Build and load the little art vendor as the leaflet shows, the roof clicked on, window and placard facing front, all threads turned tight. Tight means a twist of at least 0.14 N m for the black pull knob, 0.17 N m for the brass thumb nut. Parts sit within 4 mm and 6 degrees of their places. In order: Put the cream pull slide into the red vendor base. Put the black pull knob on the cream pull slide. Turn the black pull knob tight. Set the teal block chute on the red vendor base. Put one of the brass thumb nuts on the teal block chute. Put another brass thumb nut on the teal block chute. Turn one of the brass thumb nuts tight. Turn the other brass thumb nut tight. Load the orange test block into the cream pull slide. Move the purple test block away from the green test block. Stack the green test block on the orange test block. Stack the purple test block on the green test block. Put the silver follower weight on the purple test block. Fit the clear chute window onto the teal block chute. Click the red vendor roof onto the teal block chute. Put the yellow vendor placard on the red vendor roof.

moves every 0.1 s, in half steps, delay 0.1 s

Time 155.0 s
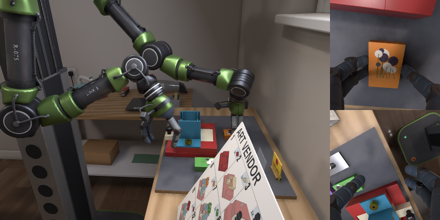C523 R493598412500600500412500547067t500458645i512541647m488541647e396567404 L566620462500600500513500599049t500533645i512467646m488467646e490544486

Lt500484497i500513498
Lt500485497m500514498
Li500512498m500513498
Lt500486497i500511498m500512498
Lt500487497
Lt500488498i500510499m500511498
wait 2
L498498504
Lt500489498i500509498m500510498
hold
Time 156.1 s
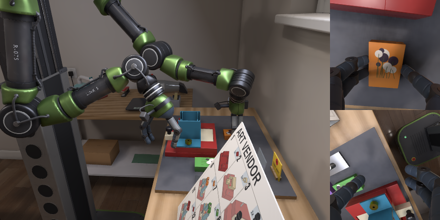C523 R493598412500600500412500547067t500458645i512541647m488541647e396567404 L566620462500600500513500599049t500533645i512467647m488468647e490544486

hold
L498482500
L494466497500502500500
L485438489500514500500
